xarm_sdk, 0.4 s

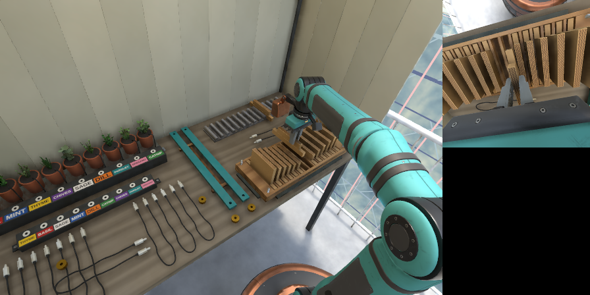R 549 -146 130, 0 0 -100, -23 97 0, 13. Base. Camera -26 397 805, 66 -27 -70, -36 -93 3
arm.set_servo_cartesian([548.7, -146.3, 130.5, 179.9, 0.3, -166.8])
arm.set_gripper_position(103)
base.move(0.0, 0.0, 0.0)

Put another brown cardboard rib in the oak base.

arm.set_servo_cartesian([521.6, -164.6, 85.4, 180.2, 0.0, -166.7])
arm.set_gripper_position(81)
base.move(0.1, 0.1, 0.0)
